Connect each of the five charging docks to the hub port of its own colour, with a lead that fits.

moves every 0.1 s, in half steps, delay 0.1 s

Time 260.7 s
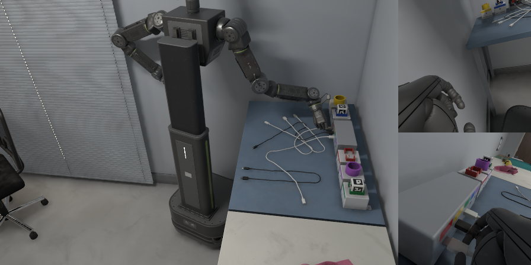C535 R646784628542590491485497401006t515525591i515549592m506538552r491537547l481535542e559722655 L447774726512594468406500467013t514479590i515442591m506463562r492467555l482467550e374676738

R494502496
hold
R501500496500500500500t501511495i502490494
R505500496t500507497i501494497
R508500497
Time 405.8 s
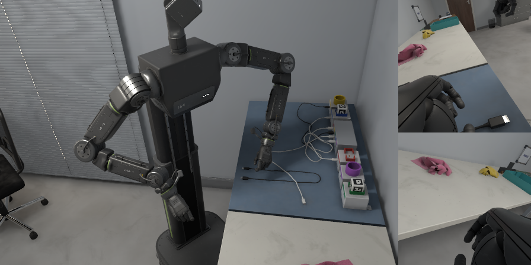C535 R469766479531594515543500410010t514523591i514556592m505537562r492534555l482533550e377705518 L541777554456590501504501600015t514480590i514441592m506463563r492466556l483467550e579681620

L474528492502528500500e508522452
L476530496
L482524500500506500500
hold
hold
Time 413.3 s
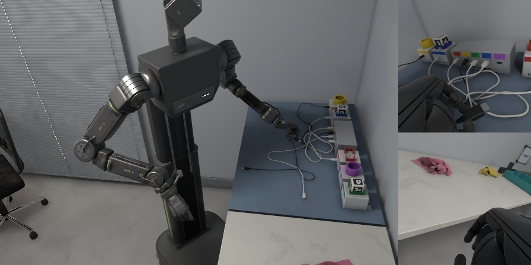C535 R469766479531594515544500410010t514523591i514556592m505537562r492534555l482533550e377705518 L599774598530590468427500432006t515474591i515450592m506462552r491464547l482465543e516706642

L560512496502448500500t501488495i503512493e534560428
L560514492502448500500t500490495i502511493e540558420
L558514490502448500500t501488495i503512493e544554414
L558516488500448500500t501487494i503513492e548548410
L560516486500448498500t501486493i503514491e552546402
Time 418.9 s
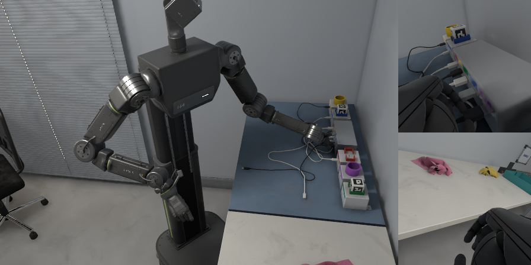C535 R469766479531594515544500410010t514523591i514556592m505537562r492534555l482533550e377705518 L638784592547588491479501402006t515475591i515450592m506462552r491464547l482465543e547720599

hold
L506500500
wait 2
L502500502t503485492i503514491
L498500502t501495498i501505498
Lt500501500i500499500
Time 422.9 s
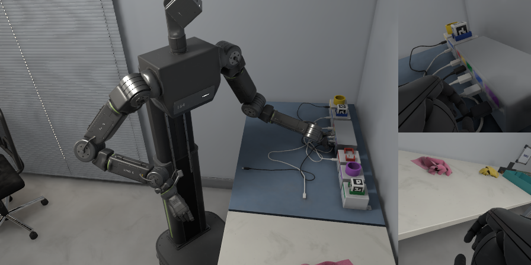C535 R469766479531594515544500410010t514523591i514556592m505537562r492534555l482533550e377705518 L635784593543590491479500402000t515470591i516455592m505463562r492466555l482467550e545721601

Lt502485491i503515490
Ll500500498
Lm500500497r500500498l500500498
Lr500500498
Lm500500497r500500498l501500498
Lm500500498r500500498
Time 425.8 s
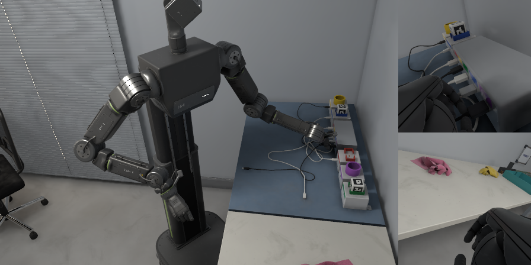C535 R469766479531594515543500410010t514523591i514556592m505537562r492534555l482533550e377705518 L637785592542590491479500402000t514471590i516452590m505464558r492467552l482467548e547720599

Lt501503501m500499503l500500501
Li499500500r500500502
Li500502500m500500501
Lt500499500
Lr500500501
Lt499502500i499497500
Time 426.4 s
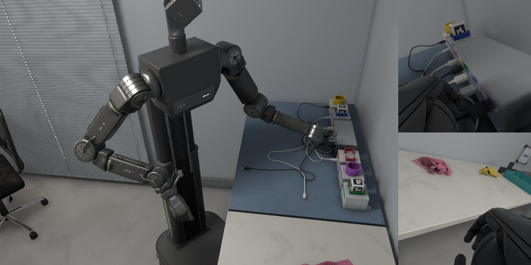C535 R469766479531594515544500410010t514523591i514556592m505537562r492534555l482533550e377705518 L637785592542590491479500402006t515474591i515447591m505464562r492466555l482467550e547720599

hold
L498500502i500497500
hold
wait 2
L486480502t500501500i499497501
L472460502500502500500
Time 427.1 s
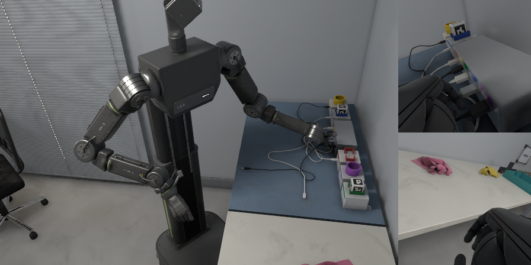C535 R469766479531594515543500410010t514523591i514556592m505537562r492534555l482533550e377705518 L637785592542590491480500402009t514477591i515445591m505464562r492466555l482467550e547720599

L456450502500512500500e448510556
L446452498500526500500i500500499
L442464496500538500500i500501500
L444474494498546500500i500501500
L448482492498550500500
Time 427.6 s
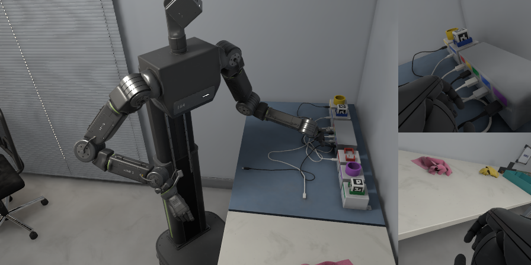C535 R469766479531594515544500410010t514523591i514556592m505537562r492534555l482533550e377705518 L628777592541590486467501406012t514478591i514443592m505464562r492466555l482467550e535721612

L448486490498550500500
L448490490500552500500
L448492490500552500500e464468576
L448496490500552500500e470462574
L448496488498552500500e476460572
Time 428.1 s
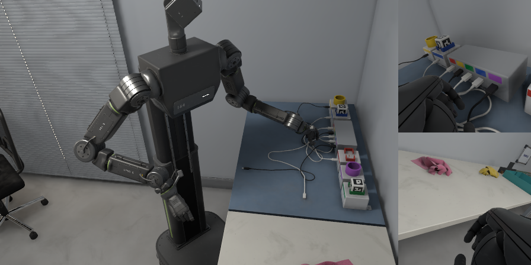C535 R469766479531594515544500410010t514523591i514556592m505537562r492534555l482533550e377705518 L619775590534590474439500420011t514478591i514443592m505464562r492466555l482467550e528718623

L448498488498550500500e480458568
L448498488498550500500
L448500488500550500500
L450500486500552500500
L450500486500552502500
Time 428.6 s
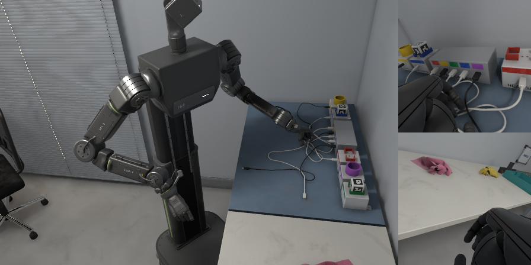C535 R469766479531594515544500410010t514523591i514556592m505537562r492534555l482533550e377705518 L608774587524590464416500446011t514478591i514444592m505464562r492466555l482467550e524710637

L450500486500552502500
L450500486498550502500
L450500486498550500500
L450500486498552500500
L450498486498552500500
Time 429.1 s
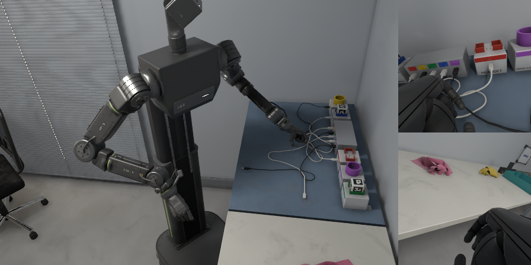C535 R469766479531594515544500410010t514523591i514556592m505537562r492534555l482533550e377705518 L598774584509590458402500478011t514478591i514444592m505464562r492466555l482467550e525701646

L450498486500552500500
L450500486500550502500
L450500486500550502500
L450500486500550502500
L450500484498552500500
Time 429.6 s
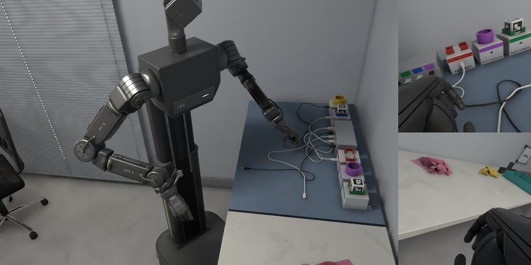C535 R469766479531594515544500410010t514523591i514556592m505537562r492534555l482533550e377705518 L588774582494590457401500513011t514478591i514444592m505464562r492466555l482467550e531691652

L450500484498552500500
L450500484498552500500
L450498484500550502500
L450498484500550502500
L450500484500550502500
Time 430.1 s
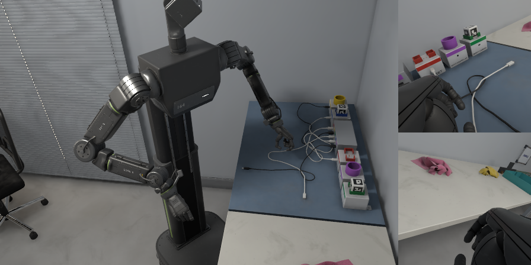C535 R469766479531594515544500410010t514523591i514556592m505537562r492534555l482533550e377705518 L577774579480590461411500546011t514478591i514444592m505464562r492466555l482467550e540684653

L450500482500552500500
L450500482500552500500
L450498482500552500500
L448498484500552502500
L448498484500550502500
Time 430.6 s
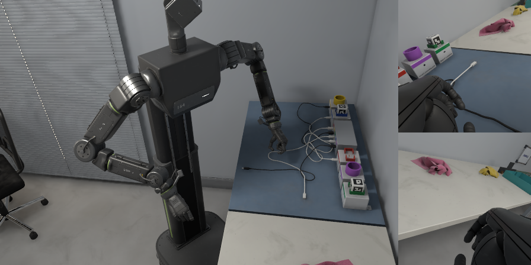C535 R469766479531594515544500410010t514523591i514556592m505537562r492534555l482533550e377705518 L566774575467590472435500576011t514478591i514444592m505464562r492466555l482467550e553678650

L448500484500550502500
L450500484500550500500
L450500484500552500500
L448502484500552500500
L448504484500552502500e548502454
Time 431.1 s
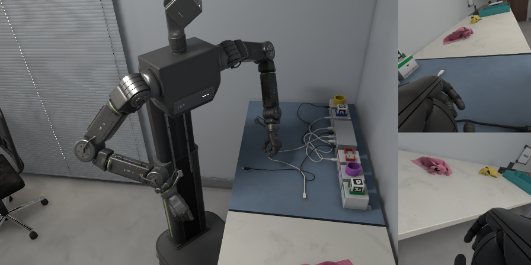C535 R469766479531594515543500410010t514523591i514556592m505537562r492534555l482533550e377705518 L556775572459590485465500594011t514478591i514444592m505464562r492466555l482467550e565676642

L448506486500550502500e544504454
L450508486500550502500
L450512488500550500500
L452516488500550500500
L458518492500546500500
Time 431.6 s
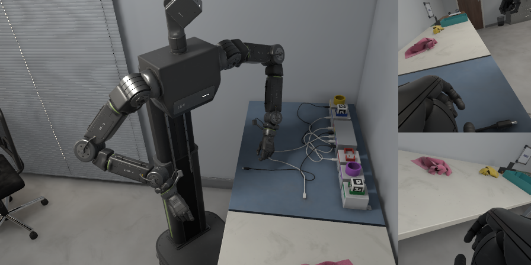C535 R469766479531594515543500410010t514523591i514556592m505537562r492534555l482533550e377705518 L546776570456590498495500600011t514478591i514444592m505464562r492466555l482467550e571677635

L464522494500540500500
L470526498
L474530500500514500500
L482524500
hold
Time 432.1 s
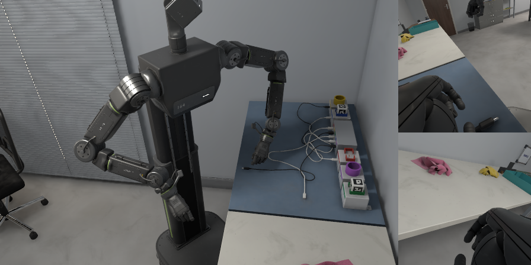C535 R469766479531594515544500410010t514523591i514556592m505537562r492534555l482533550e377705518 L539781569457590508520500598011t514478591i514444592m505464562r492466555l482467550e573682629

hold
hold
hold
L494510502
L488522504500498500500
L482538506500496500500
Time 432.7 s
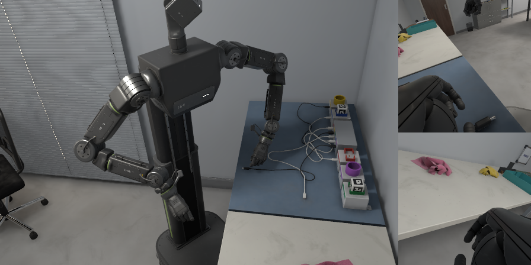C535 R469766479531594515544500410010t514523591i514556592m505537562r492534555l482533550e377705518 L538783569457590509520500598011t514478591i514444592m505464562r492466555l482467550e572685628

L478546506500494500500
L480544504500494500500
L482536504
L488526502
L490516502500498498500
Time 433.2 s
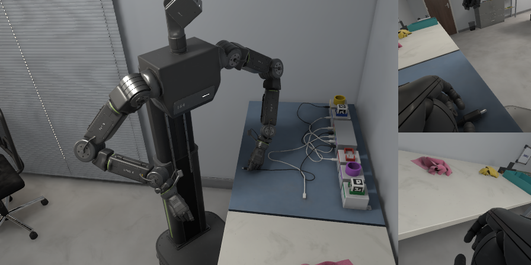C535 R469766479531594515544500410010t514523591i514556592m505537562r492534555l482533550e377705518 L534791570456589507517500599011t514478591i514444592m505464562r492466555l482467550e567692628

hold
hold
hold
hold
L500500500
L500502500
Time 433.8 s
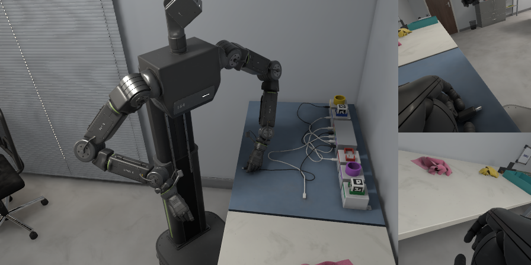C535 R469766479531594515544500410010t514523591i514556592m505537562r492534555l482533550e377705518 L534793570457590507516500599011t514478591i514444592m505464562r492466555l482467550e567692628

hold
L500504500
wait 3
Lt500495500i501505500
hold
L498502500
Li500505500
hold
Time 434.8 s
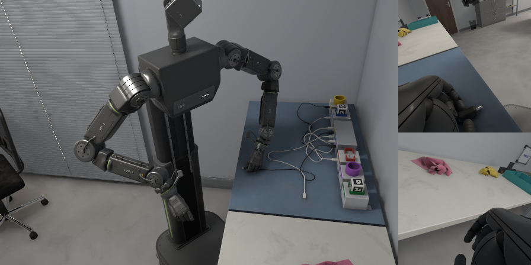C535 R469766479531594515544500410010t514523591i514556592m505537562r492534555l482533550e377705518 L534793570457590507516500599005t515474590i515448591m505464562r492466555l482467550e567693628

Lt499498500i500505500
Lt499498500i500503500
Lt500499499i501502499
Lt500496498i501504497m500500498r500500498l500500498
Lt500493496i501507495m500500497
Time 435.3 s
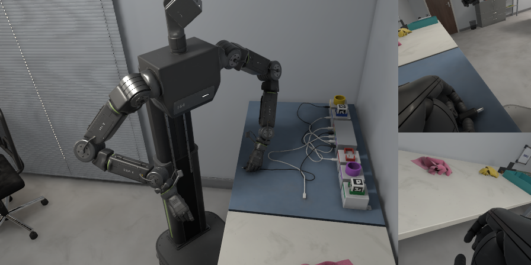C535 R469766479531594515544500410010t514523591i514556592m505537562r492534555l482533550e377705518 L533793570457590507516500599002t515473590i515452592m505464562r492466555l482467550e566693628

Lt500495498i501505497r500500497
Lt500494498i501506498m500500497l501500498
Lt500497499i500503499r500500498
Li500504499m500500497r500500498l501500498
Lt501496499i501505498r500500498l500500498
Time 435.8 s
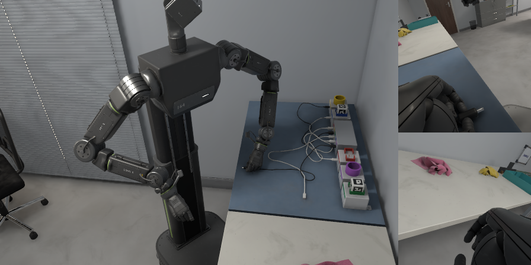C535 R469766479531594515544500410010t514523591i514556592m505537562r492534555l482533550e377705518 L533793570457590507516500599002t515473590i515453591m505464558r492466552l483467547e566693628

Lt501495498m500500497r500500498
L500496500t501492497i502507496r500499498l500500498
L500478500500498500500t501488495i502511494m500500498l500499498
L500458500500492500500t501489495i502510494m500499498
L502448502500480500500t500494497i500507496r500499499
L504450502500466500500t500495498i501506497l500499499
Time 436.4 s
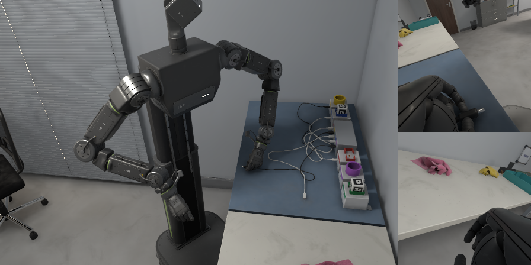C535 R469766479531594515544500410010t514523591i514556592m505537562r492534555l482533550e377705518 L534791570457590507515500599002t515472590i515453592m506463554r492466549l482466544e568691629

L506454500500456502500t501494497r500499499
L510458500500450500500t501492497i502508496
L514460498500450500500t501491496i502509495
L518464498500448500500t501490495i502510494r499499499
L524466496500448500500t501489494i501511492
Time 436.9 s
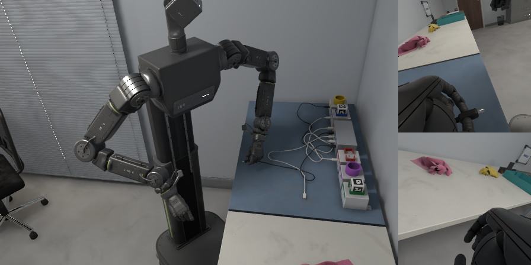C535 R469766479531594515544500410010t514523591i514556592m505537562r492534555l482533550e377705518 L535781570456590495488500599002t515472590i517453592m506462553r492465548l482465543e564684638

L528470496500448500500t502487493i502512491
L534476494500450500500
L536482494500450498500i502512492
L538486492500448498500
L538490492500448498500
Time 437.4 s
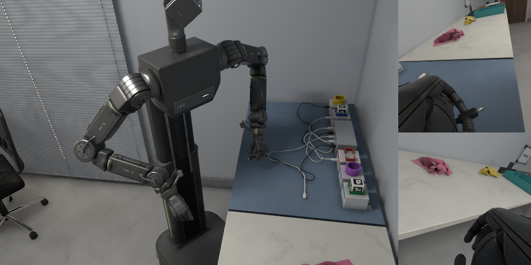C535 R469766479531594515544500410010t514523591i514556592m505537562r492534555l482533550e377705518 L541776568460590480455500589002t515472590i516453592m506463553r491464547l482465543e553682648

L538494490500448500500
L538496490500448500500e440524514
L538498488500448500500t501489494
L540498488500450498500t501493497i501507496
L540500488500450498500t500495498i500506497
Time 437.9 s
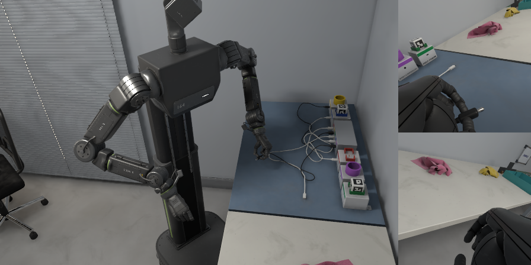C535 R469766479531594515544500410010t514523591i514556592m505537562r492534555l482533550e377705518 L549774566470590468426499568002t515472590i516453592m506463553r491464547l482465543e541686652

L540500488500448498500
L538500488500448500500t501495498
L536500486500448500500
L536500486500450500500
L538500484500450500500e444548472
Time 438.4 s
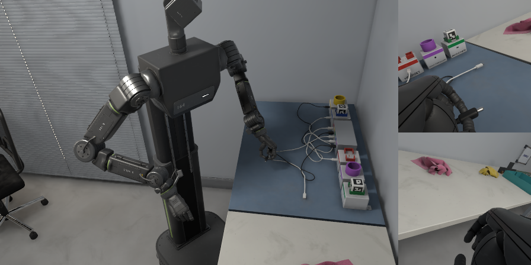C535 R469766479531594515544500410010t514523591i514556592m505537562r492534555l482533550e377705518 L557774563483590459408500538002t516473590i515453592m506463553r491464547l482465543e529694651

L538500484500448500500e446548466
L538500484502448498500
L536500484502448498500
L536500484502450498500
L536500484500450500500
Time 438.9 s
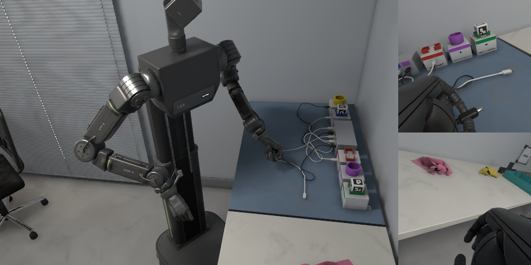C535 R469766479531594515544500410010t514523591i514556592m505537562r492534555l482533550e377705518 L565774560498590456400500504002t516473590i515453592m506463553r491464547l482465543e518703644

L538500482500450500500e460554436
L538500482500448500500e464552430
L538502482500448500500e472550426
L538502482500448500500t500494497e492544430
L536502482500448500500i501506496e506542432
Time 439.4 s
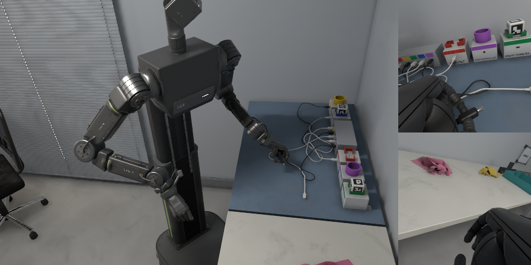C535 R469766479531594515543500410010t514523591i514556592m505537562r492534555l482533550e377705518 L574775557514590459406499466002t516473590i515453592m506463553r491464547l482465543e509716629

L536500480500450500500e526538436
L540500480502450500500e528536432
L554500474502458500500i501505497e536534426
L568500468500466498500e542532420
L576502464500478500500e548524428
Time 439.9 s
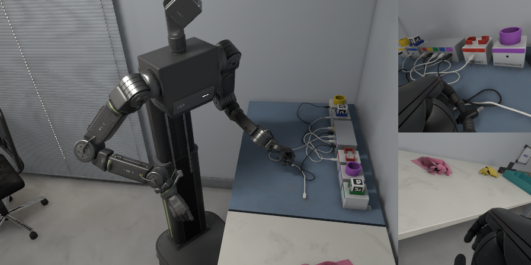C535 R469766479531594515543500410010t514523591i514556592m505537562r492534555l482533550e377705518 L582775553526590465420500440002t516473590i515453592m506463553r491464547l482465543e513721618

L574502466t500495498e550518440
L554500478t500493497i502507496e538510462
Lt500492496i502508495e522504482
Lt500493497i501507496
L502498500500500498500t500495498i500506497
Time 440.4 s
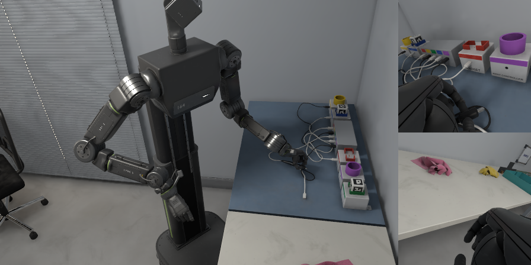C535 R469766479531594515543500410010t514523591i514556592m505537562r492534555l482533550e377705518 L594775547529590468427500432002t516472590i517453592m506463553r491464547l482465543e521725607

hold
L500500500
hold
hold
hold
hold
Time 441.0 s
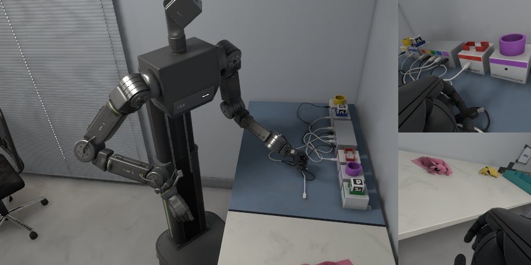C535 R469766479531594515544500410010t514523591i514556592m505537562r492534555l482533550e377705518 L594775547530590468427500432002t515473590i516453592m506463553r491464547l482465543e521725607

hold
L502500504 B500499499
L504500510500498500500 B500498497
L508500518 B500496494
L512498526500496500500 B500495491
L516498534500496500500 B500493489
L521498542500494500500 B499492487
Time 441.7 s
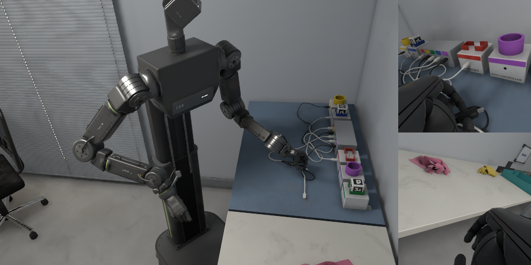C535 R466766478531594514542500409010t514523591i514556592m505537562r492534555l482533550e374705519 L594775546529590468426500433002t515473590i516453592m506463553r491464547l482465543e521725606

L525498549500492500500 B499490485
L528498555500490500500 B499489483
L531498561500490500500e511490529 B500488481
L534500566500490500500e512488533 B499487479
L537500571500490500500e513486535 B499486478
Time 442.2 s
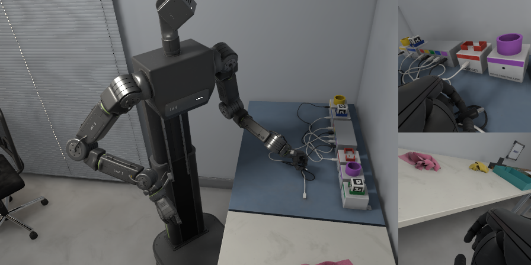C535 R457766476532594513537500407010t514523591i514556592m505537562r492534555l482533550e368705521 L594775546529590468426500433002t515473590i516453592m506463553r491464547l482465543e519723605

L539500575500488500500e511484535 B499485477
L540498578502488500500 B500485476
L540498580502486500500 B499485475
L544498581502486500500 B499484475
L543498582500486498500 B499484475
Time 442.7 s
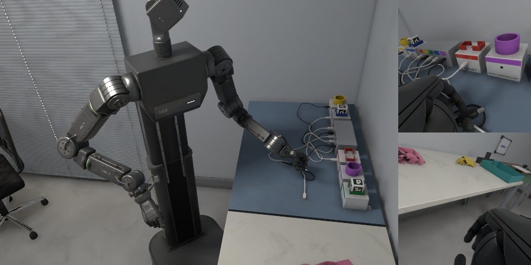C535 R441766472533594510528500404010t514523591i514556592m505537562r492534555l482533550e355705526 L593775545529590468426500433002t515473590i516453592m506463553r491464547l482465543e518720602

L543498582500488498500 B499484476
L540500580500488500500e513480534 B499485476
L541500577500488500500 B499486477
L540500573500488500500 B499486478
L538500569500488500500 B499487480
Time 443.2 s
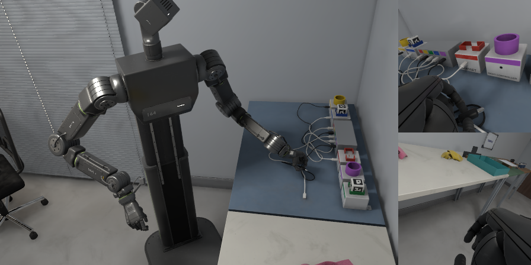C535 R427766471534594507521500402010t514523591i514556592m505537562r492534555l482533550e347705530 L593775545529590467425500433002t515473590i516453592m506463553r491464547l482465543e516717600

L534498564500490500500 B500488481
L531498558500490500500 B500489483
L528500552502492499500 B499490485
L524500545502492499500 B499492487
L521498539t502495498i501506496e509488514 B500494489
